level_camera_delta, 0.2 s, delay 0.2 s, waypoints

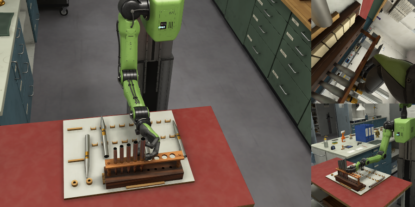R 20 1104 871, -40 0 -92, 92 -4 -40, 21, tips 14 28 124, 24 65 125, 7 65 125, -10 39 65. Base. Camera 2167, 4 68 73, 100 -6 0

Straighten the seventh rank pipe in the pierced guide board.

R505493509499501499499t501500500i500500500m499500500r500502500 B500500500
